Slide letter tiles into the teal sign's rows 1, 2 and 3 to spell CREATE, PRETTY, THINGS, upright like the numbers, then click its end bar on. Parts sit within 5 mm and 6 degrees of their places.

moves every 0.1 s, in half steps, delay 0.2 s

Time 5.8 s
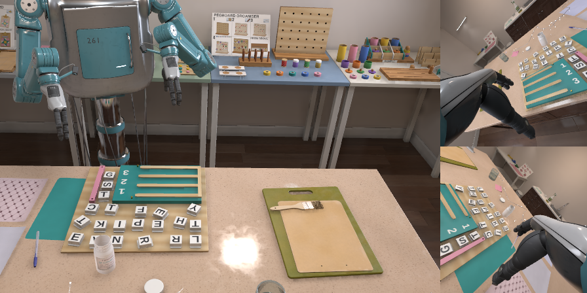C533 R383678545500600500537500407096t515488623i521606624m504606625e333675604 L465671597500600500462500593096t515512623i521394624m504394625e492666666

hold
B502502502
B506508506
B512517511
B518526517
B523534522
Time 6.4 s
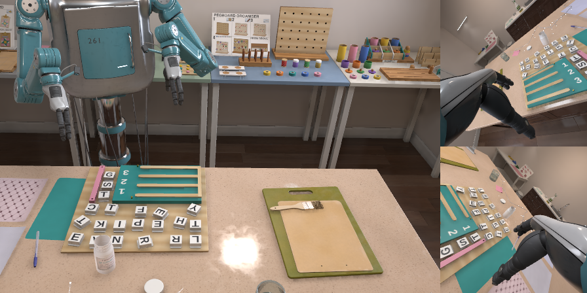C533 R388678544501600500539500408096t515488623i521606624m504606625e338675602 L470670597500600500460500592096t515512623i521394624m504394625e496666666

B528540527
B531545530
B534549533
B536552535
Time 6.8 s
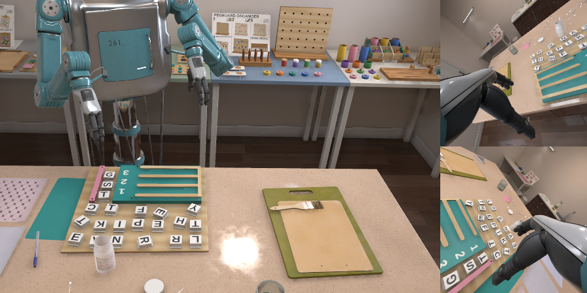C533 R415678540500600500545500411096t515488623i521606624m504606625e356675596 L492670599500600500454500589096t515512623i521394624m504394625e510666669

B537554536
B537555536
B536553535
B534550534
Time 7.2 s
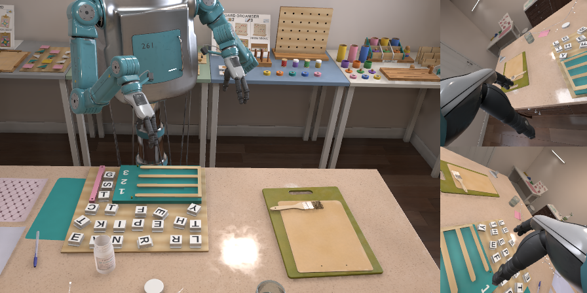C533 R462678538500600500556500417096t515488623i521606624m504606625e400675586 L531671606500600500444500583096t515512623i521394624m504394625e543666679

B531546531
B528541528
B524535524
B520528519
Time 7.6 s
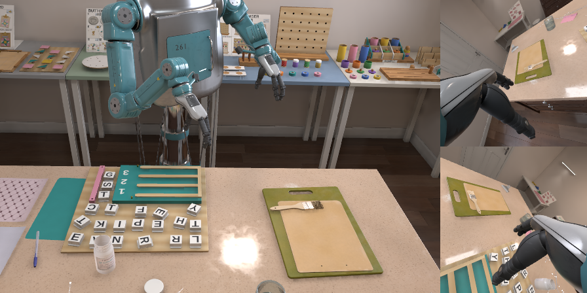C533 R499678541500600500564500423096t515488623i521606624m504606625e433675583 L561671616500600500436500577096t515512623i521394624m504394625e566666689

B514520513
B508512508
hold
hold
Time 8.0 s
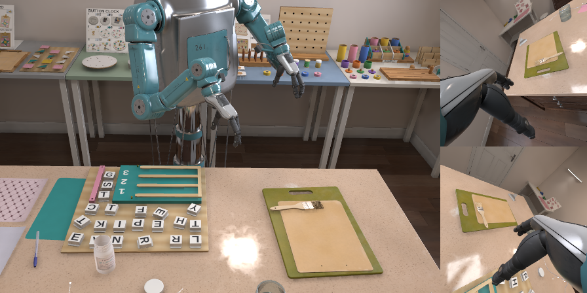C533 R516678544500600500567500426096t515488623i521606624m504606625e448675582 L575671621499600500433500574096t515512623i521394624m504394625e576666695

hold
hold
hold
hold
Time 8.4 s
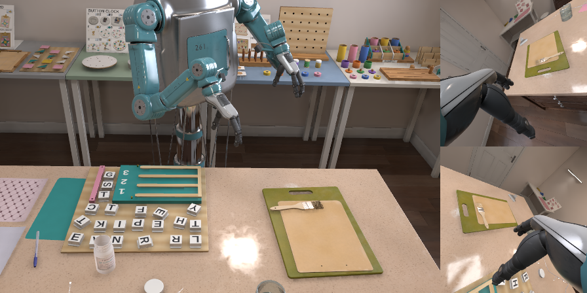C533 R515678544500600500567500426096t515488623i521606624m504606625e447675582 L574670621500600500433500574096t515512623i521394624m504394625e576666695

hold
R493500498t500501500i500499500m500499500
R486500495500502500500t500506501i500494501m500493500
R467500492500508500500t500512501i500489501m500488500
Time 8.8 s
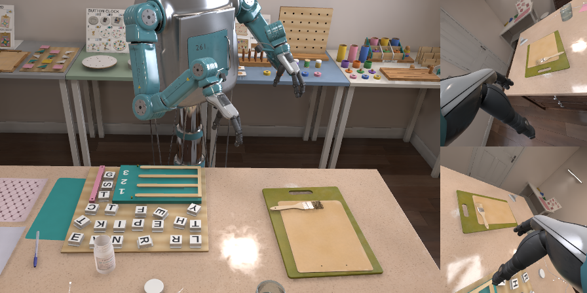C533 R515678544500600500567500426096t515488623i521606624m504606625e448675582 L574670621500600500433500574096t515512623i521394624m504394625e576666695

R445500488500512500500t500515501i500486501m500488500
R427500482500516500500t500513500i500488500m500488500
R418500479500518500500t500512500i500489500m500488500
R413502478500520500500t500513500i500489500m500488500
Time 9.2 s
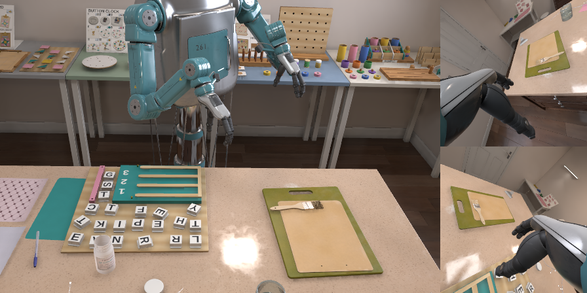C533 R505677541501600500561500421072t515504624i521590626m504592625e440677583 L575671621500600500433500574096t515512623i521394624m504394625e576666695

R413502478501520502500t500506500i500490500m500489500
R413500478501518502500t500504500i500495500m500495500
R415500477501518502500t500503500i500497500m500496500
R415500477500520500500t500501500i500498500m500499500
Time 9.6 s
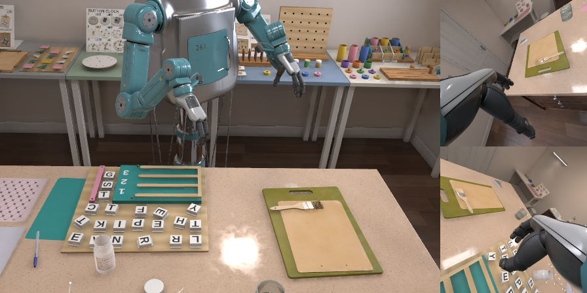C533 R486678536500600500549500413049t515514624i521578626m504579625e429677586 L575671621500600500433500574096t515512623i521394624m504394625e576666695

R413500478500520500500t500509499i500492499m500496499
R414500480500518500500t500501500i500498500m500499500
R414502480501518502500i500502500
R413504478499520502500
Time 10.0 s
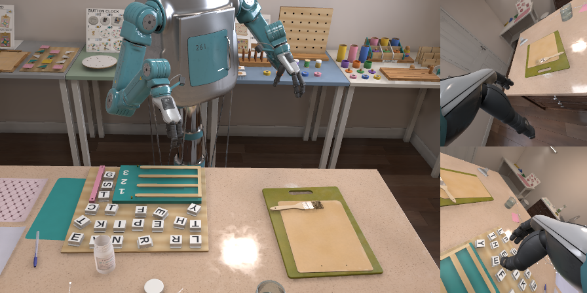C533 R468678532501600500537500407040t515520624i521573625m504576625e419677591 L575671621500600500433500574096t515512623i521394624m504394625e576666695

R413510478499520502500m500501500
R413526478501520502500
R415542477500518500500
R415558477500518500500
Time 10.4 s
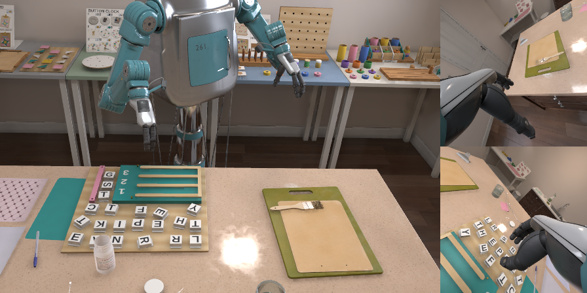C533 R450680527500600500523500403045t515517624i521577625m504577625e411676597 L575671621500600500433500574096t515512623i521394624m504394625e576666695

R414568480500520500500
R413572478499520502500
R413574478499520502500
R413574478498518501500
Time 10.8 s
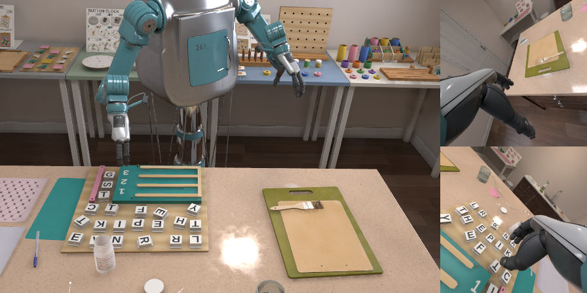C533 R431694522500600500510500400045t515517624i521577625m504577625e407676607 L575671621500600500433500574096t515512623i521394624m504394625e576666695

R416574479500518500500
R424572481500518500500
R438574484498514501500
R460574490499510502500
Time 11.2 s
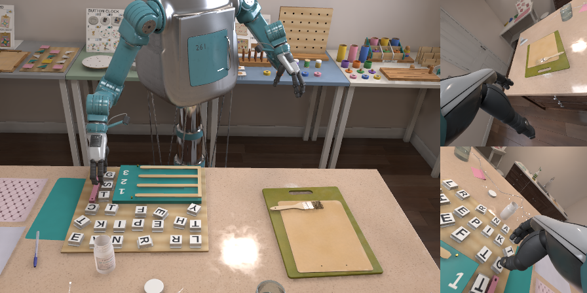C533 R416707518501600501498501400045t515517624i521577625m504577625e406676611 L574671621500600500433500574096t515512623i521394624m504394625e576666695

R480572495
R495562497
R499550498
R502532499
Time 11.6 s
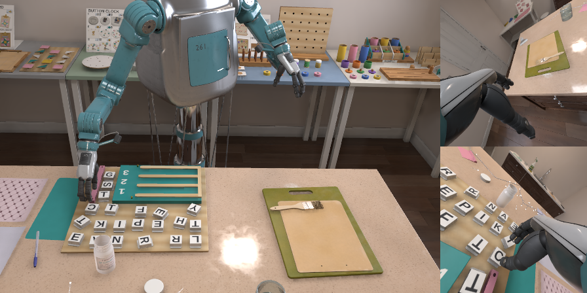C533 R408724516500600500492500400045t515517624i521577625m504577625e408676612 L575671621500600500433500574096t515512623i521394624m504394625e576666695

R502516499
hold
hold
hold
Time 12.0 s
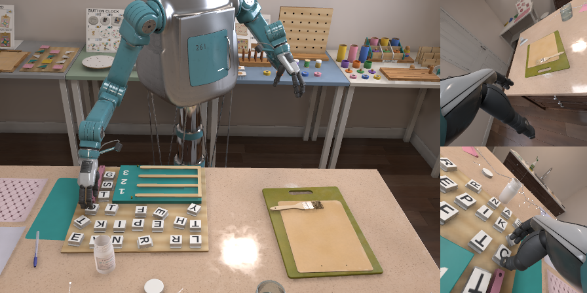C533 R408728516500600500492500400045t515517624i521577625m504577625e409677612 L575671621500600500433500574096t515512623i521394624m504394625e576666695

R501510502t500503500i500499500m500499500
R499520502t500507499i500496499m500498499
R498532501t500502500i500499500m500499500
R500538500t500499500m500499500
R500532500
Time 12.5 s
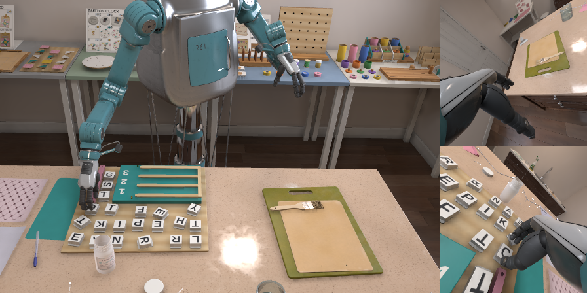C533 R408730516500600500492500400041t515519624i521575625m504576625e409677612 L575671621500600500433500574096t515512623i521394624m504394625e576666695

R500518500
hold
R500502500
hold
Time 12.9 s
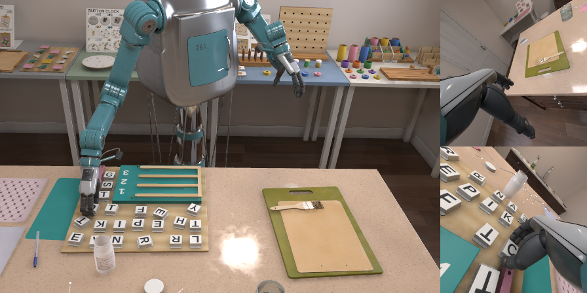C533 R408736516500600500492500400041t515519624i521576625m504575625e410678611 L575671621500600500433500574096t515512623i521394624m504394625e576666695

R500502500
hold
R502502499t500505500i500495500m500496500
R504502499
Ri500495500m500496500
Rt500503500m500499500
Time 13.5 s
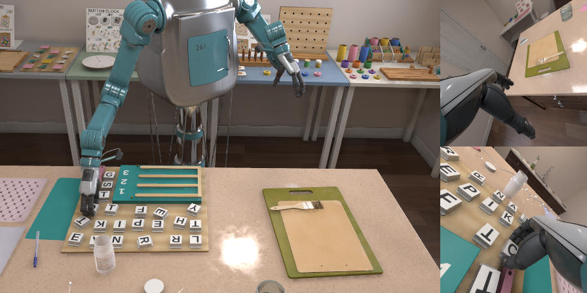C533 R408737516500600500492500400037t515521624i521573625m504573625e411678611 L575671621500600500433500574096t515512623i521394624m504394625e576666695

R500490500t501512497i500493498m500497499
R500476500t502521494i500488496m500494498
R502462501i499487496
R508452506t501518495i499487497m500493498
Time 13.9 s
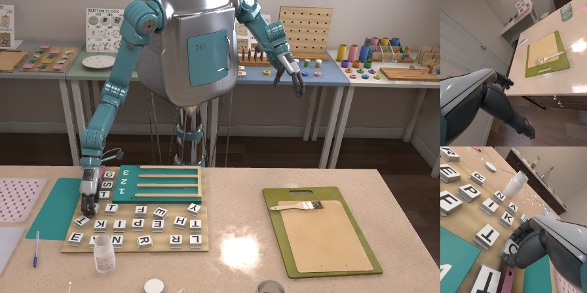C533 R408735516500600500492500400032t515524624i521570625m504571625e411678611 L575671621500600500433500574096t515512623i521394624m504394625e576666695

R524454520500498500500t501517496
R545470538500494500500t501516496e483492538
R566486555499490498500i500488498m500494499e467484546
R582496567500486500500t501515497i500490498m500495499e462478550
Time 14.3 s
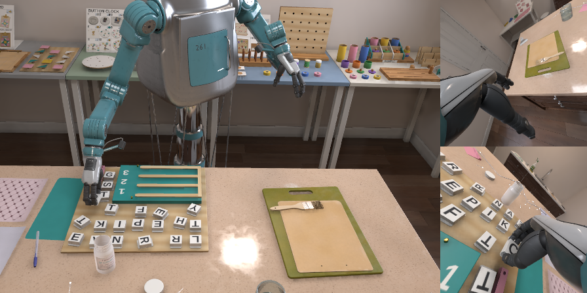C533 R413726520500600500494500400031t515525624i521570625m504571625e409677617 L575671621500600500432500574096t515512623i521394624m504394625e576666695

R585500568502486499500t501513497e466478542
R577502562501488498500t501512498i500492498m500496499e471478531
R558506547501492498500t501510498i500493498m500497499e480486520
R534508528t501509498i500494499e495494512
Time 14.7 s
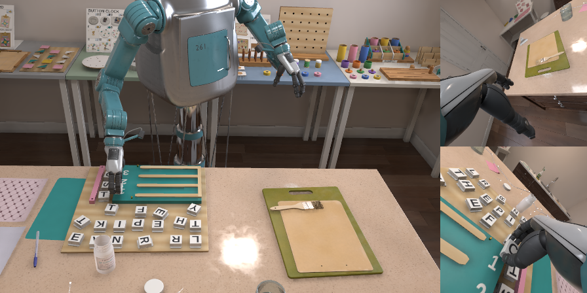C533 R428725533499600500502500400031t515524624i521570625m504571625e403674624 L575670621500600500432500574096t515512623i521394624m504394625e576666695

R516508512500496500500t501508498
R505506505m500498499
hold
R500502500t501509498
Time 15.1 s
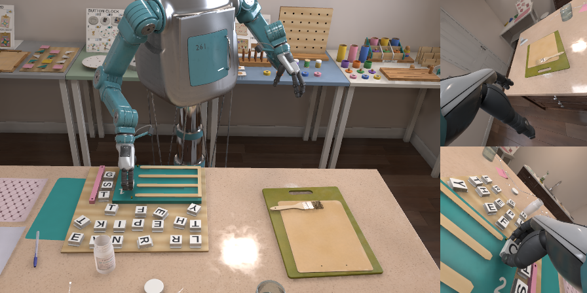C533 R435727538500600500506500400032t515524624i521570625m504571625e401672627 L575670621500600500433500574096t515512623i521394624m504394625e576666695

Rt501511498i499493498m500497499
hold
Rt501512497i500492498m500496499
Rt501513497i500491498
R500506500
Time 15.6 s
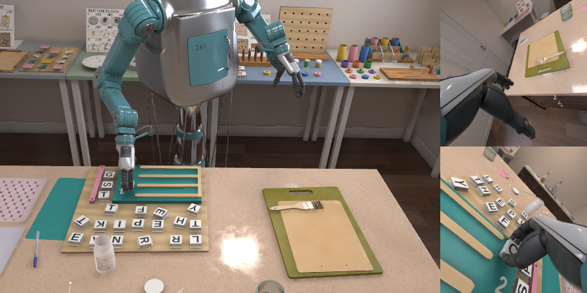C533 R435727538500600500506500400032t515524624i521570625m504571625e401672627 L575671621500600500433500574096t515512623i521394624m504394625e576666695

R500514500500502500500m501495499
R500524500e499502496
R500528500e496500493
R498520501
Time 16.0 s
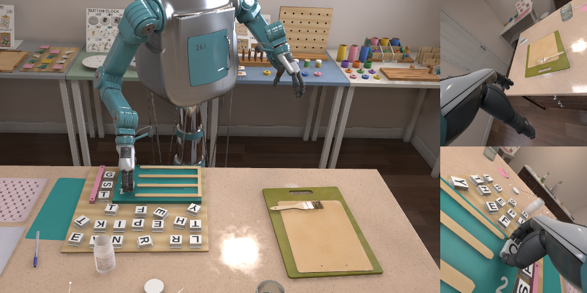C533 R435728538500600500505500400031t515524624i521570625m504571625e402672628 L575671621500600500432500574096t515512623i521394624m504394625e576666695

hold
R498502501
hold
R498502501
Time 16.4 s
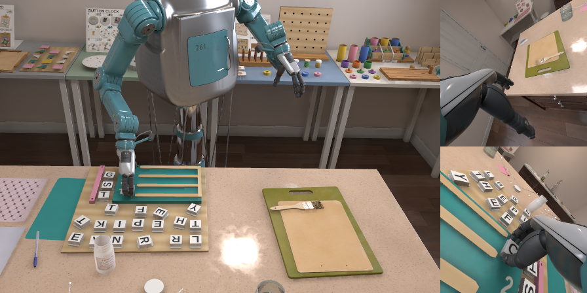C533 R435732538500600500505500400031t515524624i521570625m505570625e401672627 L575670621500600500433500574096t515512623i521394624m504394625e576666695

R498502501t501512497i500492498m500496499
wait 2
R502502499t500506499i499496499m500498500
R504502501t500501500i499500500m500500501
R506502500t500499500i500501500m500501500
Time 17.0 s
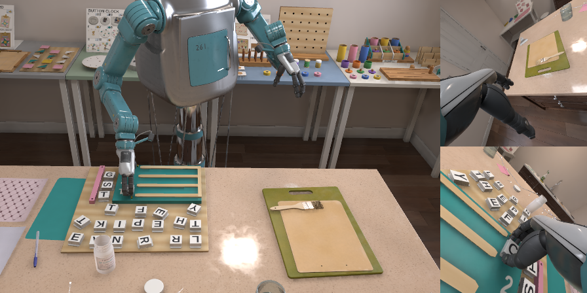C533 R435732538500600500505500400031t515524624i522570625m505570625e401672627 L575671621500600500433500574096t515512623i521394624m504394625e576666695

R506500500t500499500i500502500m500502500
R504494501t500498500i500502500m500503500
R504484499t500498500i500503500m500504500
R506470492t500496500i500504500m500504500
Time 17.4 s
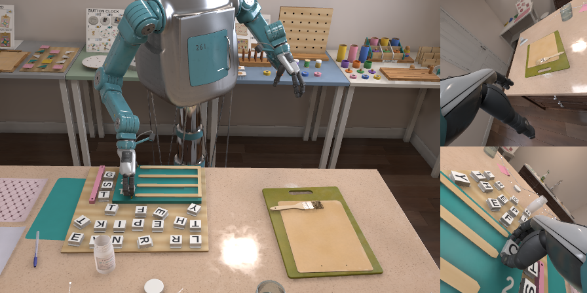C533 R436732538500600500505500400036t515521624i521572625m505572625e402672627 L575671621500600500433500574096t515512623i521394624m504394625e576666695

R512464482t500496500
R532472458
R554488430i500501500
R570498407m500501500
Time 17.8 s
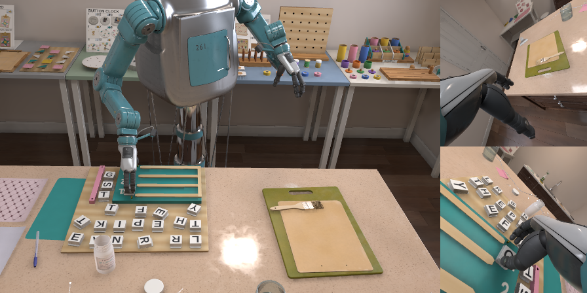C533 R439726534500600500505500400044t515517624i521576625m505576625e403674622 L574670621500600500433500574096t515512623i521394624m504394625e576666695

R579498394
R584498390
R584498390
R584500390
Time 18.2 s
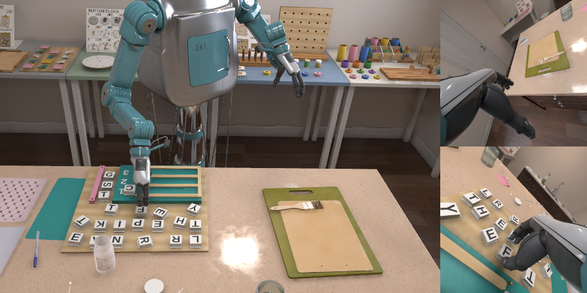C533 R455726513500600500505500400045t515517624i521577625m505577625e417679600 L575671621500600500432500574096t515512623i521394624m504394625e576666695

R583504393
R575510403
R563518419
R542522447
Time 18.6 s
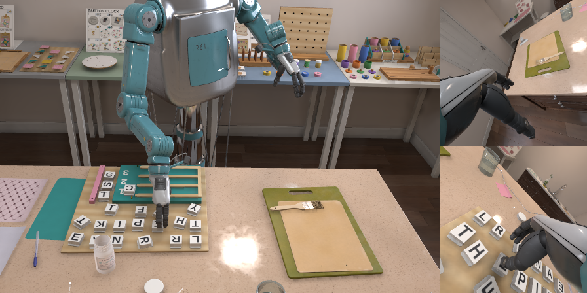C533 R472727491500600501505501400045t515517624i521577625m504577625e436674579 L575671621500600500432500574096t515512623i521394624m504394625e576666695

R521522471
R508518490
hold
R501504502
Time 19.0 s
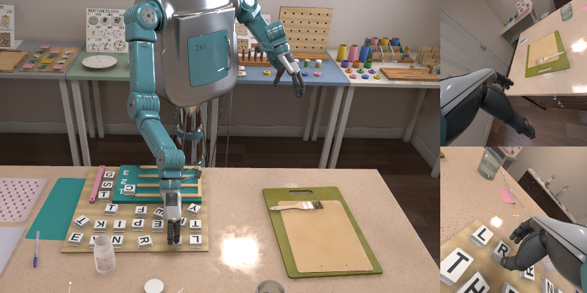C533 R478731483500600500505500400045t515517624i521577625m504577625e444669571 L575671621500600500433500574096t515512623i521394624m504394625e576666695

hold
hold
hold
R502514501t500502500i500499500
R503526503t501507500i500496500m500498500
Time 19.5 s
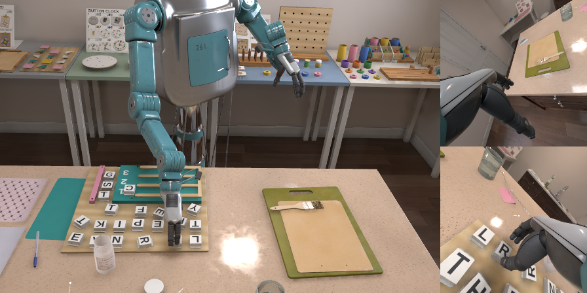C533 R478731483500600500505500400045t515517624i521577625m504577625e445669571 L575671621500600500432500574096t515512623i521394624m504394625e576666695

R502528501t500502500i500499500m499500500
R502522501t501506499i500496500m500498500
R500512500t500498500i500501500
R500504500
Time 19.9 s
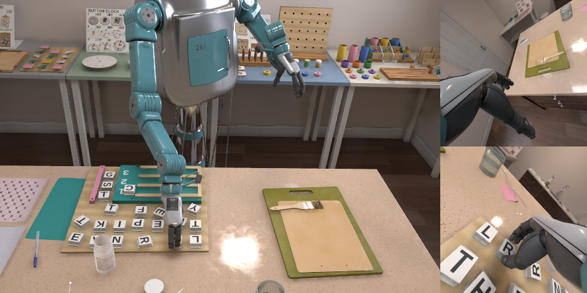C533 R479736483500600500505500400039t515521624i521574625m504576625e446669570 L575671621500600500432500574096t515512623i521394624m504394625e576666695

hold
hold
R498500501t500504500i500496500m500496500
hold
R496500499t500504500i500496500m500496500
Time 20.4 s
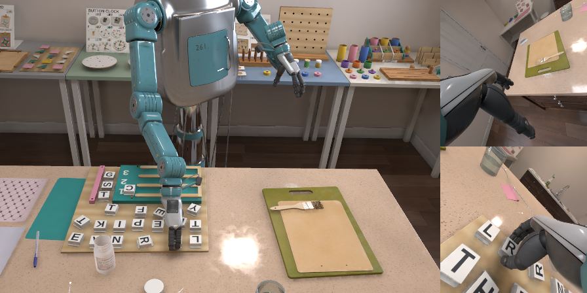C533 R479737483500600500505500400040t515519624i521575625m504575625e446669570 L575671621500600500433500574096t515512623i521394624m504394625e576666695

R498496499t500505500i500497500m500499500
R500484500t501517496i500490498m500496499
R501468502t502527491i499484495m500492497
R495456505t502522493i499486496
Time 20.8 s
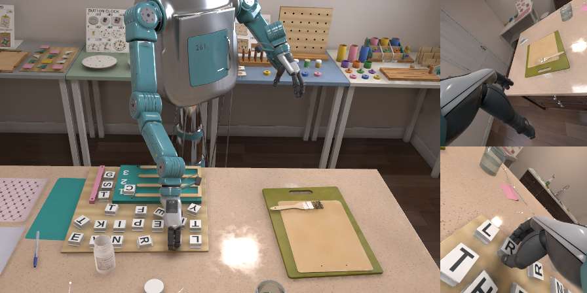C533 R478737483500600500505500400034t515523624i521571625m504572625e446669570 L575671621500600500433500574096t515512623i521394624m504394625e576666695

R485452514t502519495m500491498
R464462535t502517496i500487497m500492498
R444480554t501516496i500488497m500493498
R425492574t501514497i500490498m500495499
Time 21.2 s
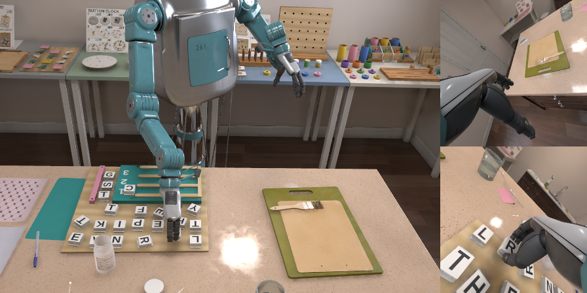C533 R477728484500600500505500400030t515525624i521571625m504571625e442671573 L575671621500600500433500574096t515512623i521394624m504394625e576666695

R415498585t501512497i500492498m500496499e405522579
R410502590t500511498i500493499e404514584
R410502590t500509498i500494499
R410502590m500497499
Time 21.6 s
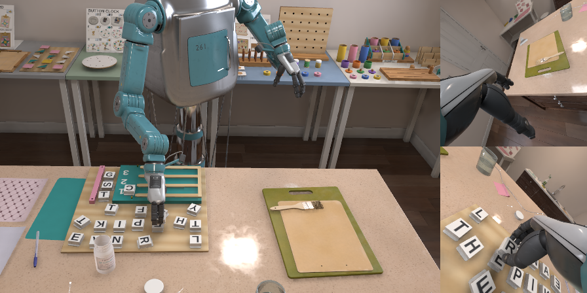C533 R463725499500600499505499400031t515524624i521570625m504571625e426677587 L575671621500600500433500574096t515512623i521394624m504394625e576666695

R410502590
R408504591t501508498i500495499
R412502588t501509498
R420502579i499494499
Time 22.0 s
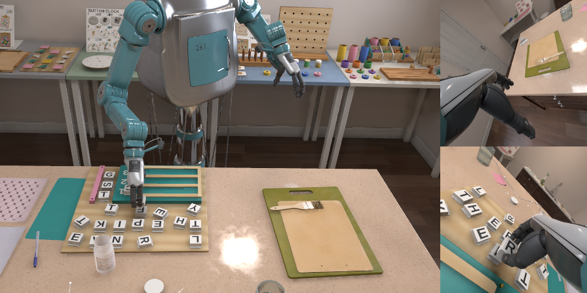C533 R444725518500600499505499400032t515524624i521570625m504571625e408676607 L575671621500600500433500574096t515512623i521394624m504394625e576666695

R433504566t501511498i499493499m500496499
R456508543t501512498
R477510523
R492510508t501511498
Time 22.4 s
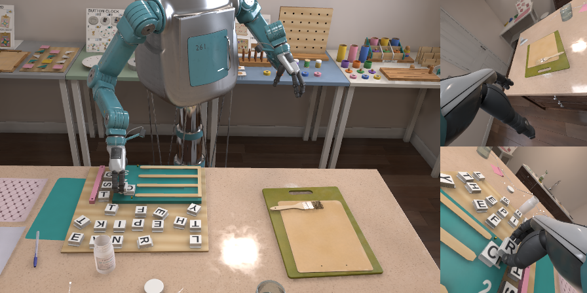C533 R427726534500600499505499400032t515524624i521570625m504571625e396669625 L574671621500600500433500574096t515512623i521394624m504394625e576666695

Rt500509498i500494498
Rt500508498m500497499
R500500500t500507499i500495499
Rt500508498
